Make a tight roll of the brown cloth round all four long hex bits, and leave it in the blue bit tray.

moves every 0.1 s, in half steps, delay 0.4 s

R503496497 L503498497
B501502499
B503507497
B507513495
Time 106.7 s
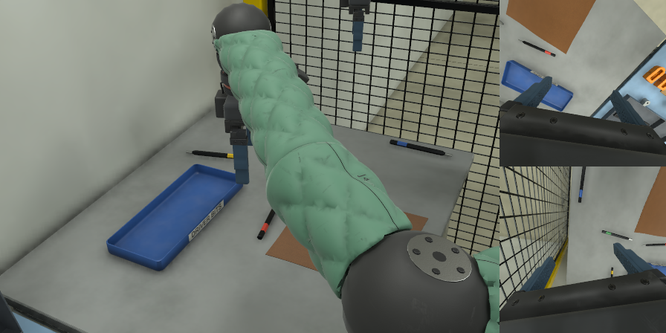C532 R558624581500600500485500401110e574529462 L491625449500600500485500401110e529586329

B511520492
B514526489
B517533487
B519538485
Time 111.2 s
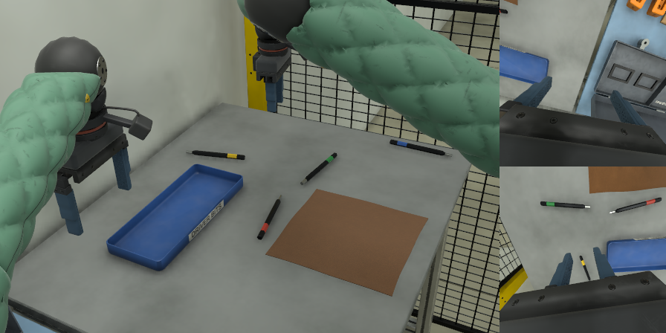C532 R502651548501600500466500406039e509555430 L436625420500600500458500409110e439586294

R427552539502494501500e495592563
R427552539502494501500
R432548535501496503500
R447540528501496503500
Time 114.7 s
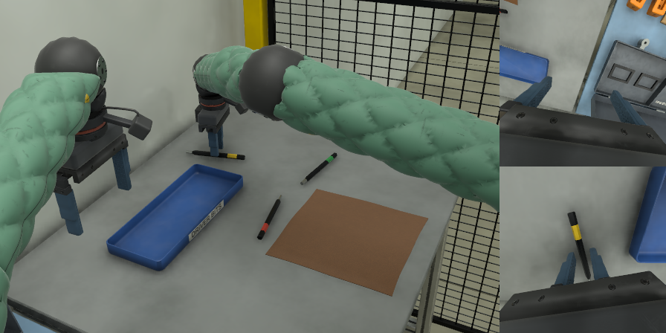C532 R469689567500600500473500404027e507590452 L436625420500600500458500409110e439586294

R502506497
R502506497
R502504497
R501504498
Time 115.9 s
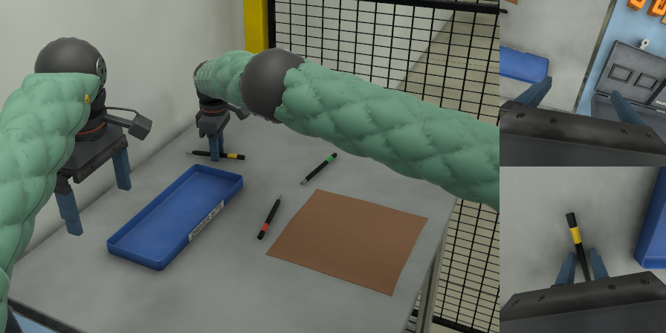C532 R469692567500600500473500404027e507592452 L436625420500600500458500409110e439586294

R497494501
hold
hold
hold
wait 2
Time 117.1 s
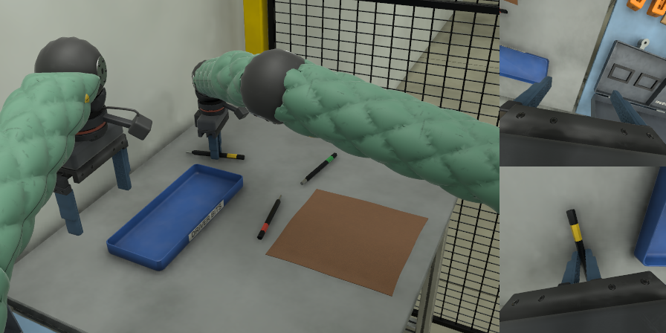C532 R468691567500600500473500404012e507592453 L436625420500600500458500409110e439586294

R542470449500472500500e494464472
R553488436498464499500e493462462
R558492432498462499500e494462461
R558496428500464500500e494464461
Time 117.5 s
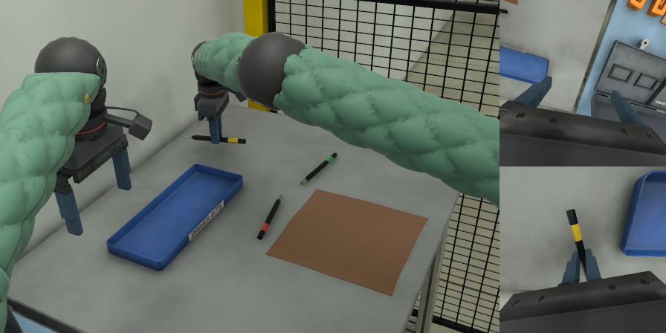C532 R470678565500600500476500403012e506584448 L436625420500600500458500409110e439586294

R557496430500464500500e496466462
R559496426501462498500e499464464
R560494429501462498500
R561496427498464499500
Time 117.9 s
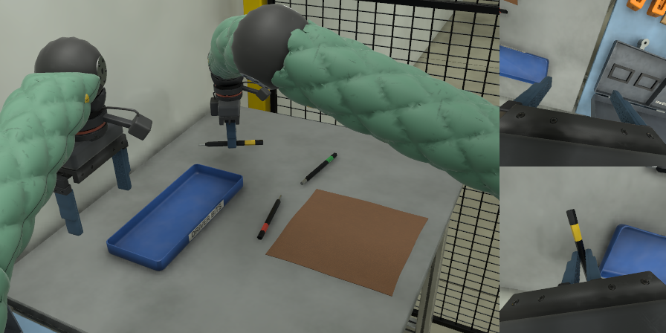C532 R482676550500600500504500400012e505567435 L436625420500600500458500409110e439586294

R560496429498464499500
R561496427500464500500
R559494426500462500500e513462475
R558494428498464499500e517462480
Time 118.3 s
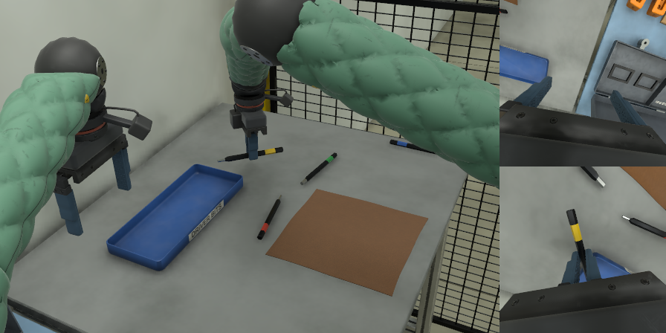C532 R493676537500600501528501404012e507558428 L436625420500600500458500409110e439586294

R558494428499464497500e519462481
R560496429501464498500e519464481
R559496426500462500500
R561500427498464499500
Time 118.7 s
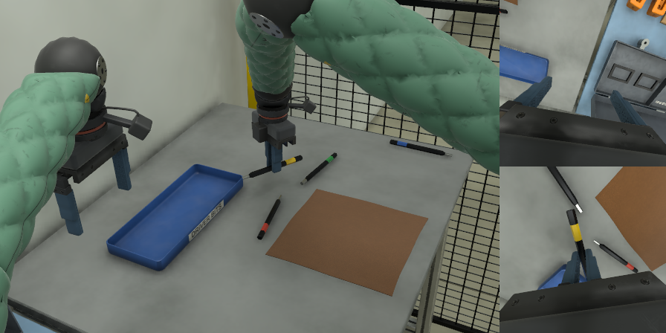C532 R505676522499600500553500415012e510546420 L436625420500600500458500409110e439586294

R559506431498466499500
R558518428500472500500e525474506
R560524425500480500500e522480510
R554526435500484500500e496504495
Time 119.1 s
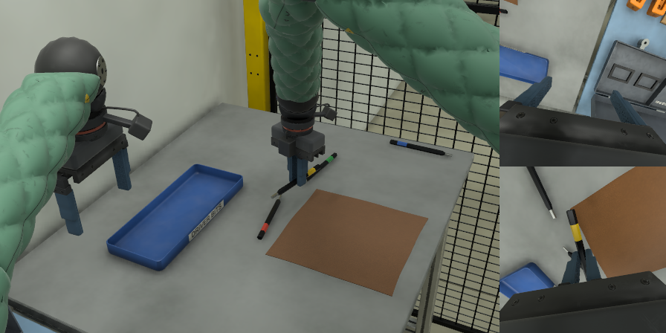C532 R518676507500600500574500432012e518534415 L436625420500600500458500409110e440586294

R542522449500488500500e480518490
R524512470
R508500488498498499500
hold
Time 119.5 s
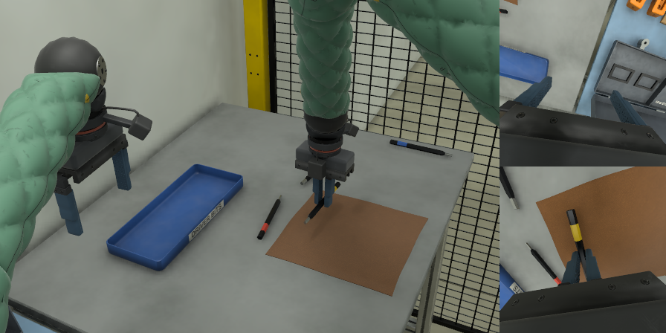C532 R530681492500600500585500447012e526525415 L436625420500600500458500409110e439586294

hold
R503496499
hold
hold
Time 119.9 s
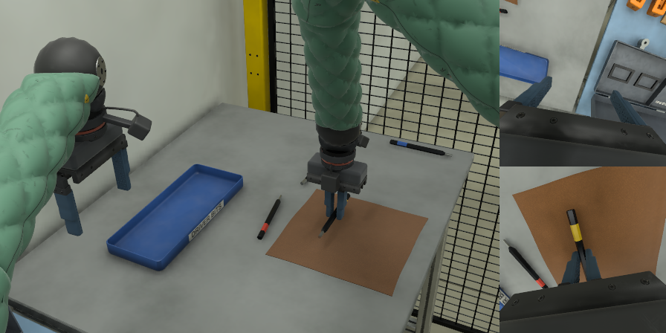C532 R534684487500600500587500451012e525525414 L436626420500600500458500409110e440586295

hold
hold
R503498499
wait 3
R499516497
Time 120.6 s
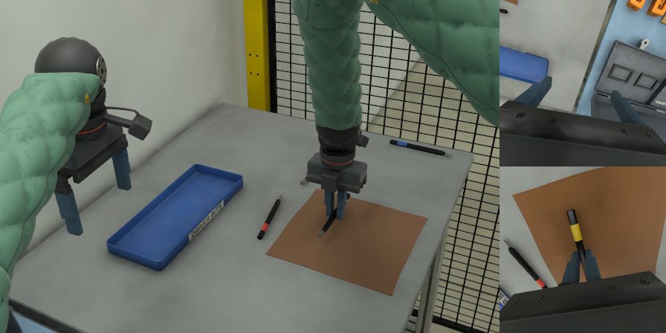C532 R534684487500600499587499451012e525525414 L436625420500600500458500409110e440586294

R498534499e466544516
R500536500e457552508
R499524497e461544499
R500508496502500501500e473530497
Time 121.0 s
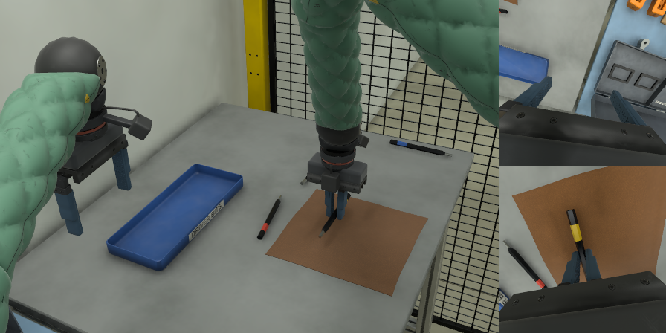C532 R534684487500600500587499451012e525525415 L436625420500600500458500409110e440586294

R502498497502500501506 L503496495
hold
R501492498
R501494498
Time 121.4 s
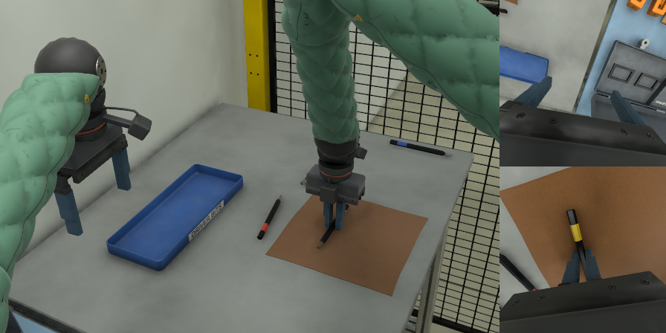C532 R534692488500600499587499451012e521531417 L436626420500600500458500409110e440586295

hold
hold
hold
hold
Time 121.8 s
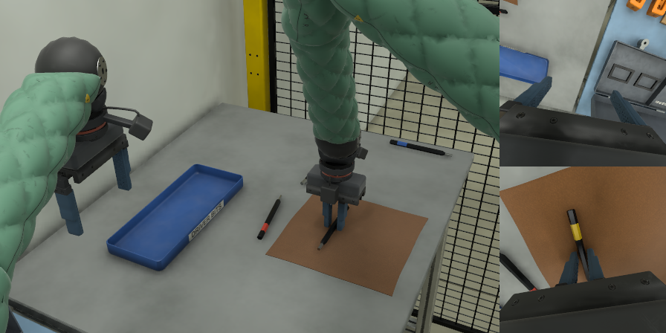C532 R534691487500600500587500451018e520531417 L436625420500600500458500409110e439586294

hold
R501472498
R503450499500500500522
R509440508500494500500
R520446520500488500500
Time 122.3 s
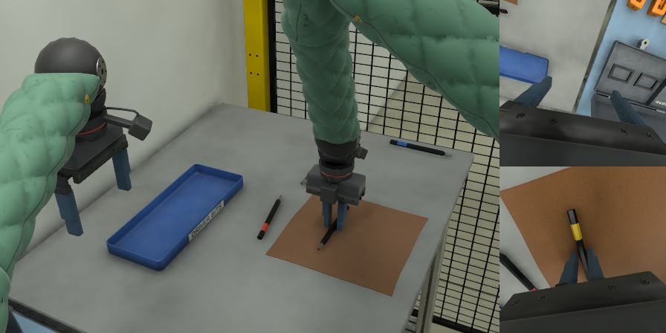C532 R534691487500600500587500451018e520531417 L436625420500600500458500409110e439586294

R536464540500478500500
R547484556500468500500e529494566
R555496566500464500500
R557496567500462500500
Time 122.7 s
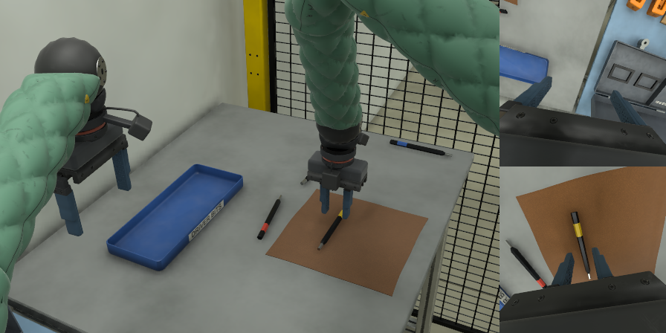C532 R536681490500600500589500454040e523526412 L436625420500600500458500409110e439586294

R556494564500462500500
R556494564502462501500
R555494562503464499500
R557494563501464498500
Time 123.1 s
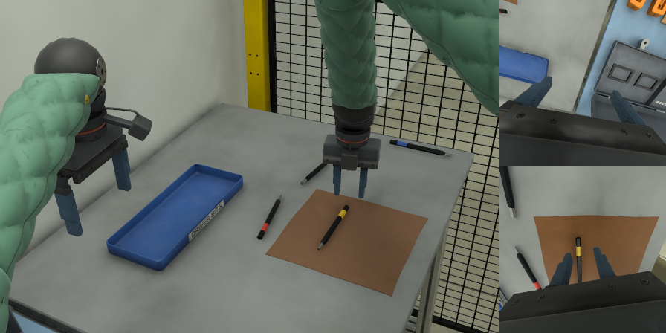C532 R544679501500600500597500475040e530523423 L436626420500600500458500409110e439586294

R554494563500462500500
R556496564500462500500
R556496564502464501500
R556494564502464501500
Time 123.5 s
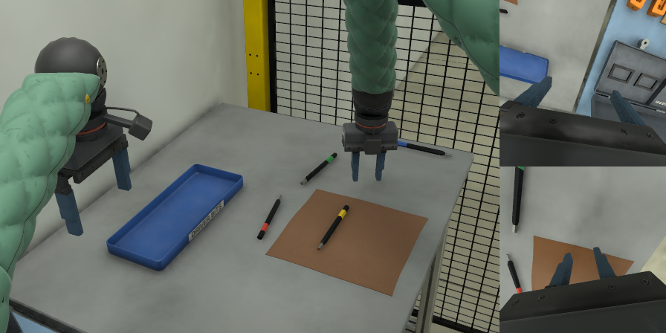C532 R556679515500600500600500502040e541521439 L436625420500600500458500409110e439586294

R556494564500464500500
R556494564501462498500
R553494562501464498500
R554494563502462501500
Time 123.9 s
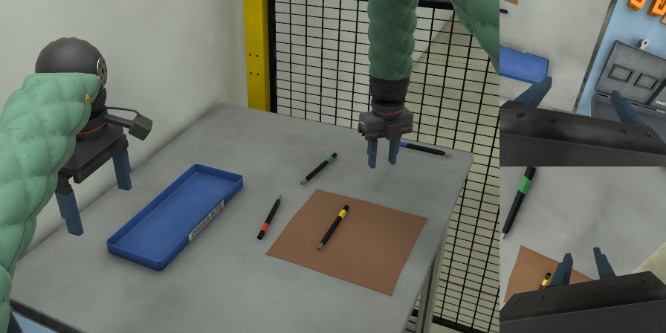C532 R568678529500600500596500529040e553521452 L436626420500600500458500409110e439586294

R554494563502462501500
R557494563500464500500
R556494562500464500500
R553496562502464501500
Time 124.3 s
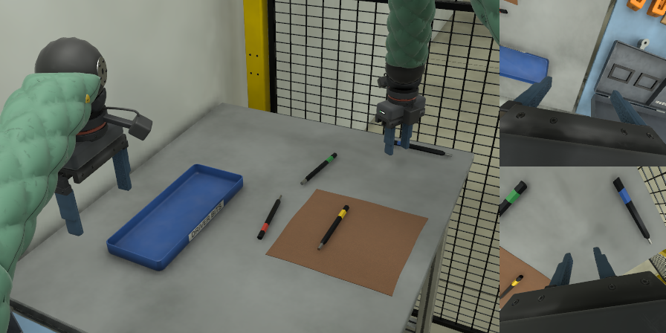C532 R579678543500600499584500554040e566522464 L436625420500600500458500409110e439586294

R553494562503464499500
R546494554501470498500
R530494531500482500500
R509496508502494501500
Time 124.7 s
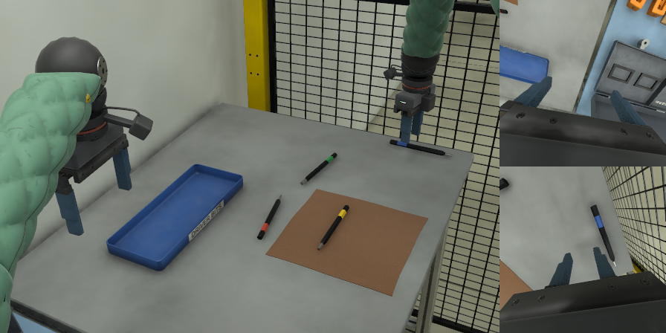C532 R591678557500600499566501575040e579525474 L436625420500600500458500409110e439586294

hold
hold
hold
hold
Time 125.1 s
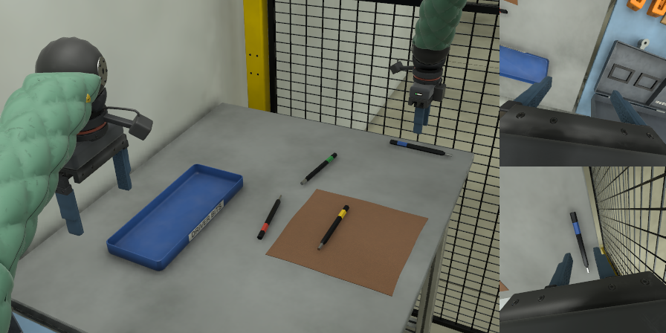C532 R599678567500600499552501586040e590528481 L436625420500600500458500409110e439586294

R500520496500500500488
R498542492
R498552489
R498546492
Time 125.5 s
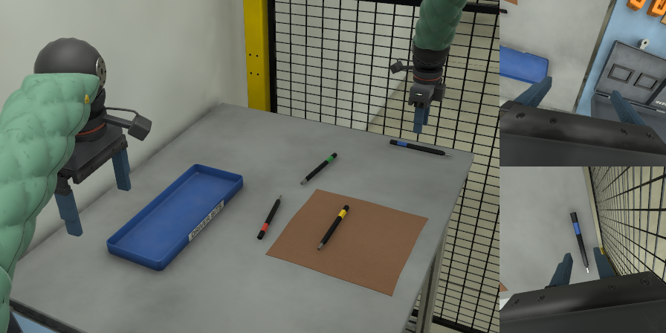C532 R598678566500600500552500586040e590528481 L436626420500600500458500409110e439586294

R497538493
R497524498
R498510499
R501500498500500500482
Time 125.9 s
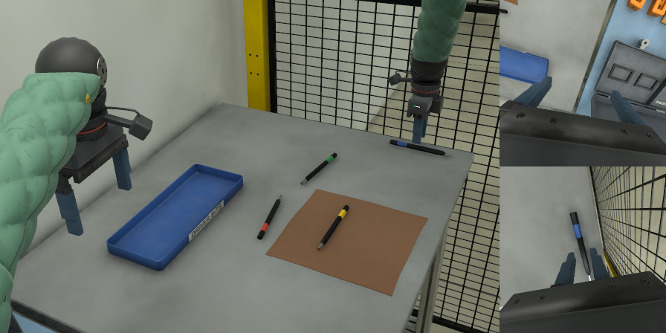C532 R598688565500600500552500586028e590533485 L436626420500600500458500409110e439586294

R502496497
R505494496
hold
R502496497
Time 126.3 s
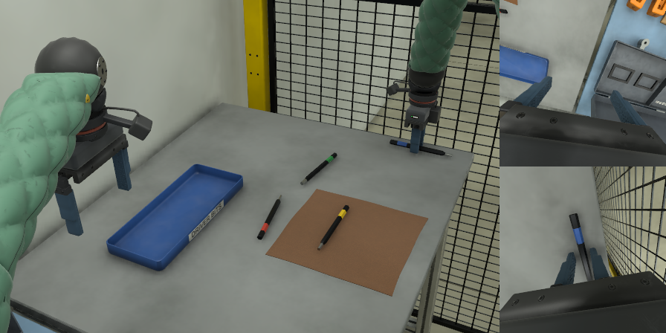C532 R597692565500600500552500586028e590536487 L436625420500600500458500409110e439586294

hold
hold
hold
hold
R501472498
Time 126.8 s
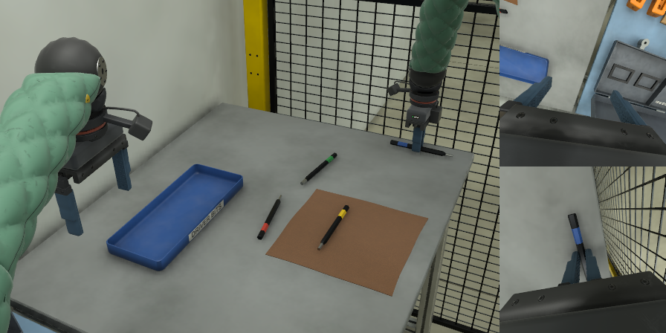C532 R598692565500600500552500586012e590536487 L436625420500600500458500409110e439586294

R500446496
R495428490
R491426480500504500500
R483444468500516500500
R477470454500530500500
R468490446500536500500
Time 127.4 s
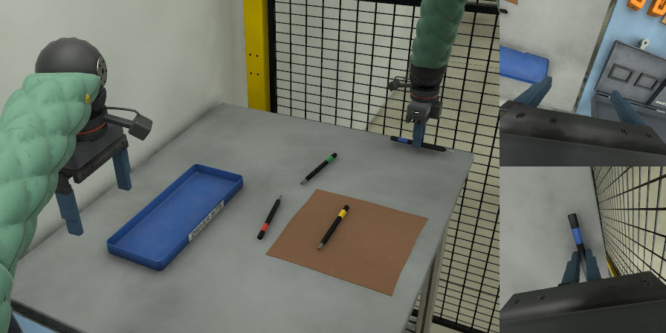C532 R598687565500600500552500586012e590532485 L436626420500600500458500409110e439586294

R463494439500536500500
R462496433500536500500
R463494431500538500500
R465494432500536500500
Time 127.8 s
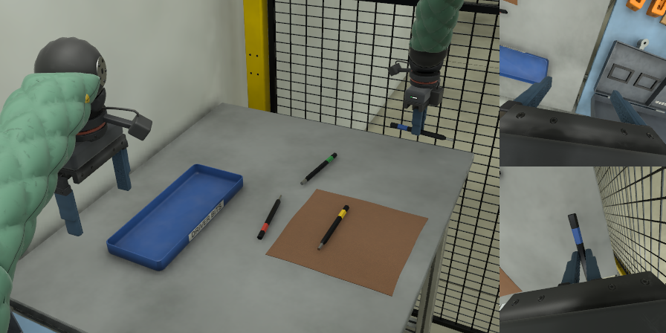C532 R594676559500600500561500579012e585525476 L436625420500600500458500409110e439586294

R464496434500536500500
R462496433500536500500
R462496433500536500500
R463496436500536500500
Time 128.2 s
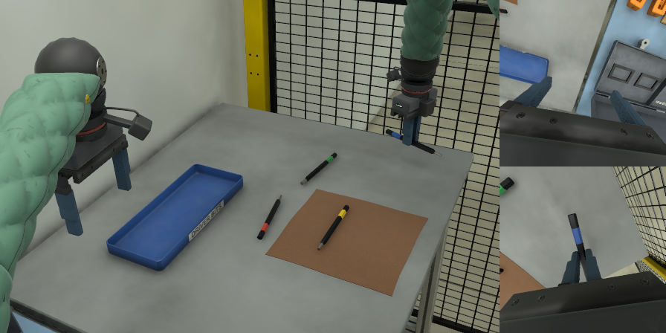C532 R586676546500600500580500559012e573521467 L436626420500600500458500409110e439586294

R464496434500536500500
R464496434499536502500
R463496431499536502500e442508453
R464496434500536500500e439510451
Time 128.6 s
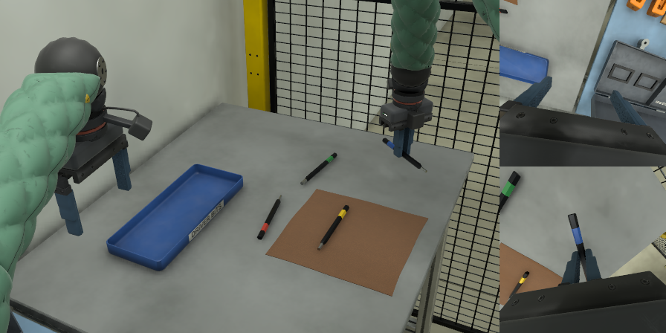C532 R578676532500600500593500536012e562519457 L436625420500600500458500409110e439586294

R462494433500538500500
R462496433500538500500
R464496434500536500500
R463498436500536500500
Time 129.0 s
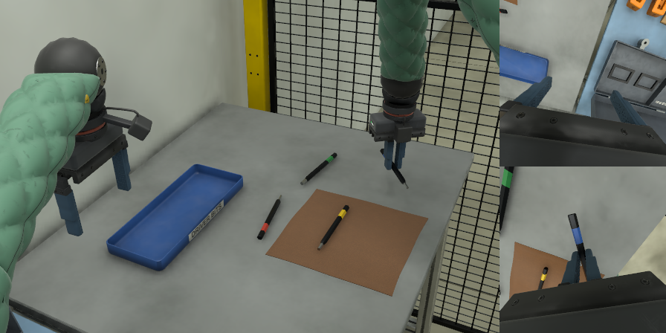C532 R570676519500600500599500510012e553518447 L436625420500600500458500409110e439586294

R462502433499536502500
R461510427499532502500
R459518426500526500500
R459528424500522500500
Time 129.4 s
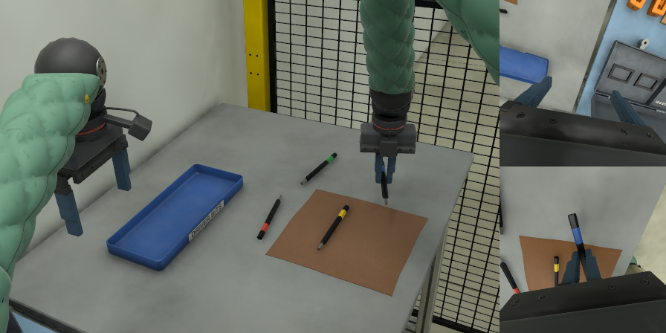C532 R562676505500600501598500483012e542518434 L436626420500600500458500409110e439586294

R458536428500520500500
R475542451500514500500e448546481
R489542476e447556494
R499534494e461548508
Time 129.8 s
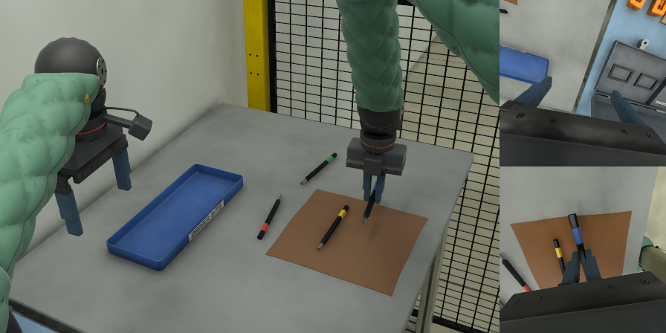C532 R552680489500600500591500458012e531520418 L436625420500600500458500409110e439586294

R501524498e474536514
R503508499499500502500
R504498498499500502506
hold
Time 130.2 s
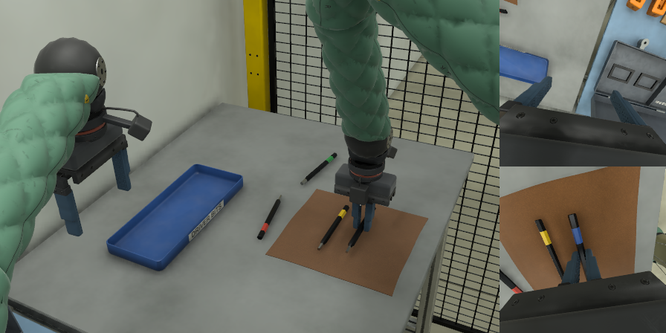C532 R547688480501600501587500451012e525526416 L436626420500600500458500409110e439586295

R501492498
hold
hold
hold
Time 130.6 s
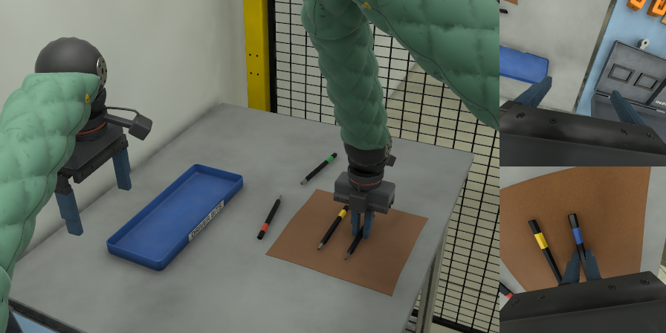C532 R547691480500600500587500451012e524528419 L436625420500600500458500409110e439586294

hold
hold
hold
R502474497
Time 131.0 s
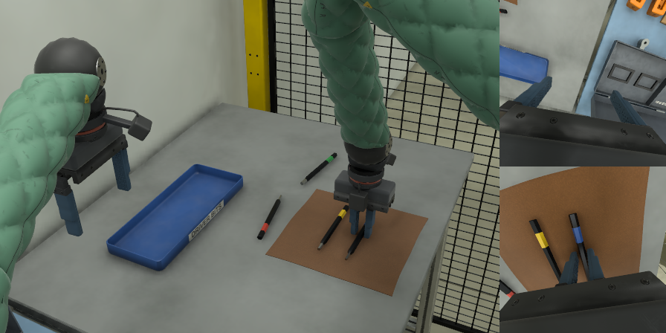C532 R547691480500600500587500451018e524528419 L436626420500600500458500409110e439586294

R497450498500500500522
R475438505501498498500
R449442517501494498500
R423464527500490500500
R406486535500490500500
R399496540500490500500e458548487
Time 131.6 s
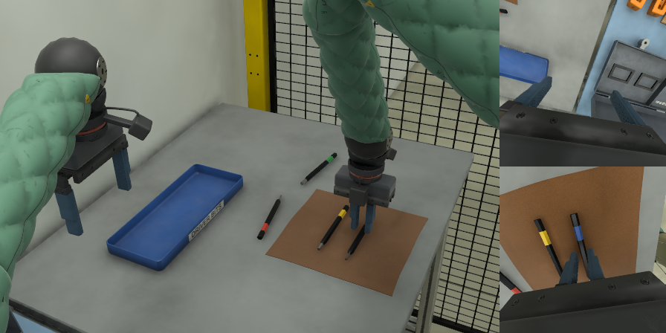C532 R546685480500600500587500451019e523525410 L436626420500600500458500409110e439586294

R400494538500488500500e463546495
R401492539501488503500
R404492536501488503500
R416494532502490501500
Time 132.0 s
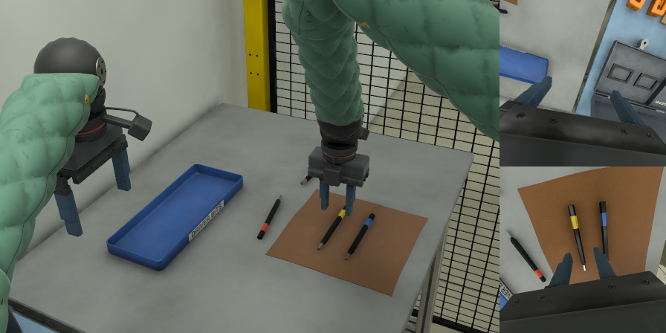C532 R531678486501600500590499456040e518529402 L436625419500600500458500409110e439586294

R429496526502492501500
R460498515
R488496504
hold
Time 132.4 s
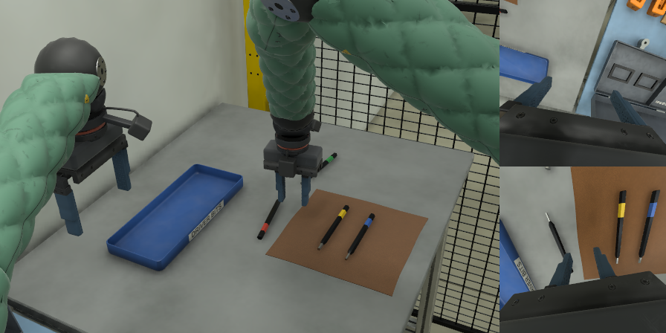C532 R510678494501600500593499464040e512536401 L436625420500600500458500409110e439586294

hold
hold
hold
hold
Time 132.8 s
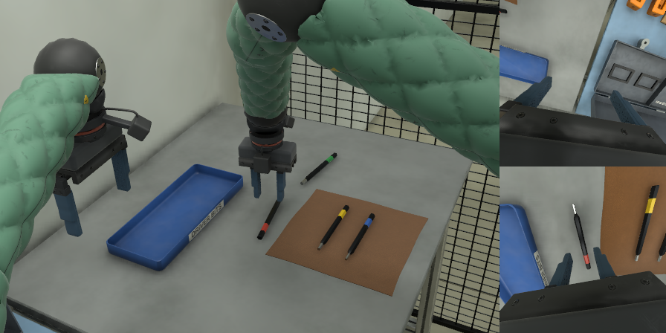C532 R500678498501600500594499467040e509540400 L436626420500600500458500409110e439586294

hold
hold
R503498499
hold
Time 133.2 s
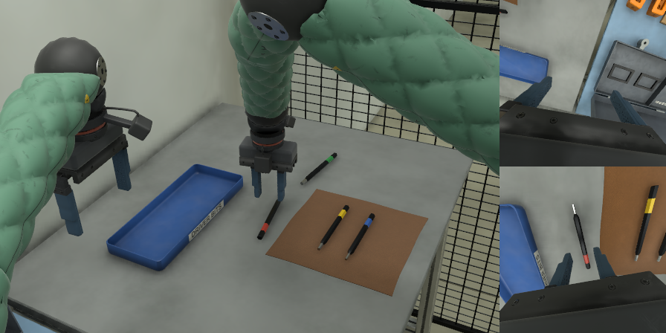C532 R500677498500600500594500467040e509540400 L436625420500600500458500409110e439586294

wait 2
R501520498500500500488
R499542497
R499554497e480542535
R499548497
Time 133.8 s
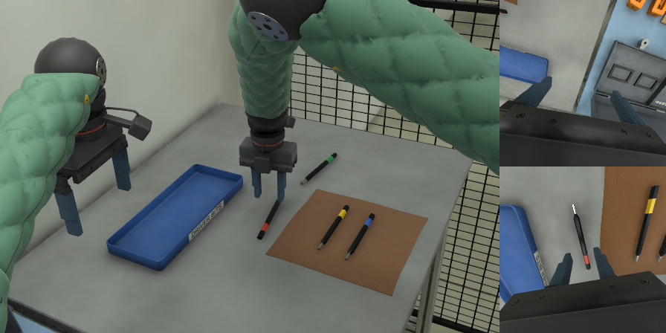C532 R500678498500600500594500467040e509540401 L436625420500600500458500409110e439586294

R503538499
R503524502
R502510501
R502502497500500500482
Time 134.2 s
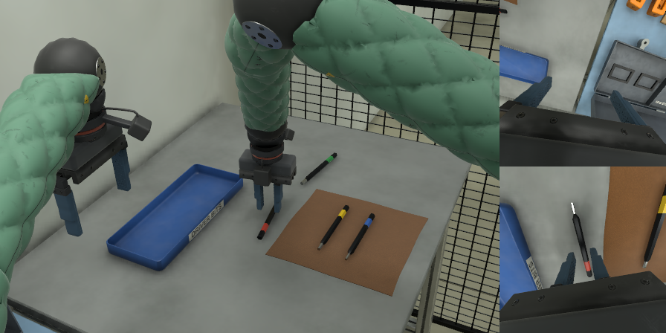C532 R500688498500600500594500467028e507545406 L436626420500600500458500409110e439586294

hold
R500498496
R500498496
hold
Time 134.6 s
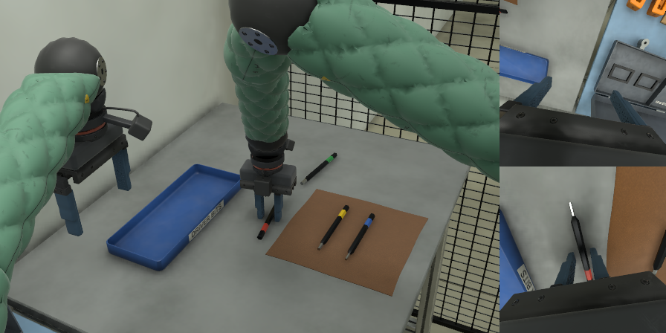C532 R500692498500600500594500467028e507546408 L436625420500600500458500409110e439586294

R501496498
hold
hold
hold
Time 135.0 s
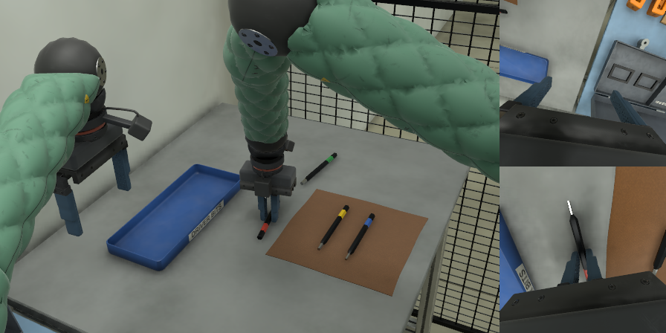C532 R500692497500600500594500467012e506547407 L436625420500600500458500409110e439586294

R501474498
R504450498
R514428493500502500500
R529422488500504500500
R556442476500508500500e516470479
R581470466500512500500
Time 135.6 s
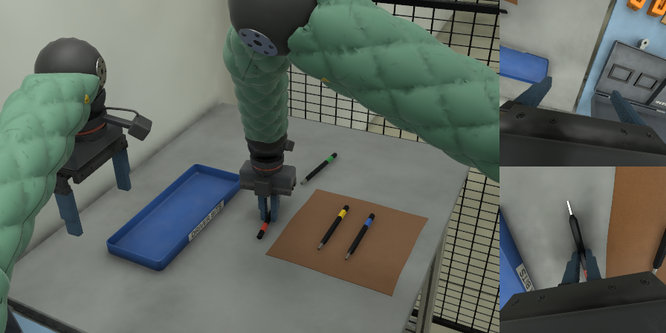C532 R500689498500600500594500467012e507544405 L436626420500600500458500409110e439586294

R592492464500514500500
R593502462500514500500
R593512462500512500500
R591522461500510500500e514492530
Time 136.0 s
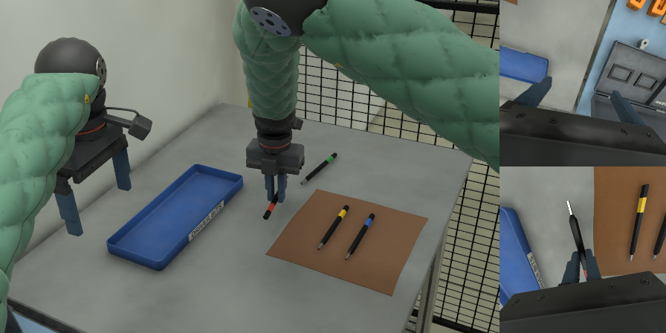C532 R508676494500600500593500463012e513535399 L436625420500600500458500409110e439586294

R580532468500508500500
R565538473498506499500
R541542481498504499500
R517540492
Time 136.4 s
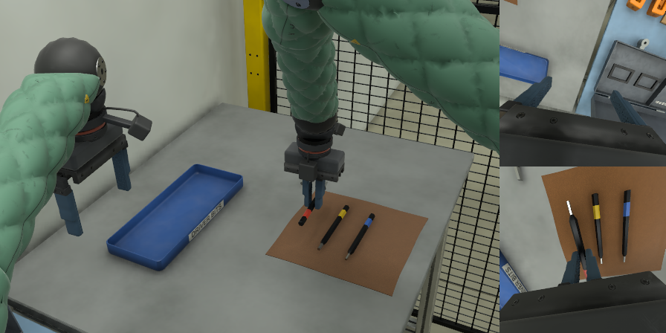C532 R525678487500600500589500455012e516531400 L436625420500600500458500409110e439586294

R505532496
R501520498
R501506498
R504498498502500501506
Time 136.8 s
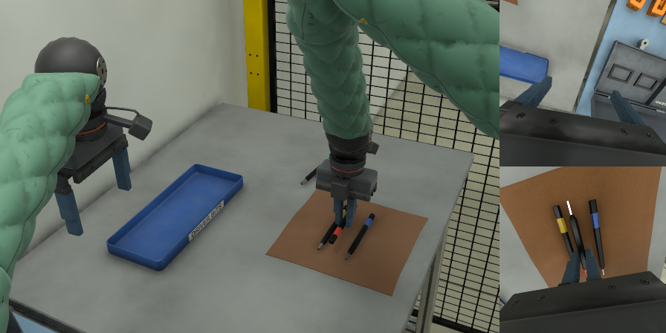C532 R538686482500600500587500451012e520529409 L436625420500600500458500409110e439586294

R502494497
R501492498500500500500
hold
hold
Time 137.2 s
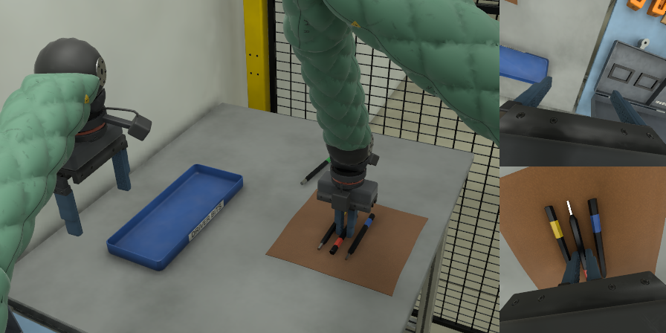C532 R539692481500600500587500451012e519531413 L436626420500600500458500409110e439586294

hold
hold
hold
hold
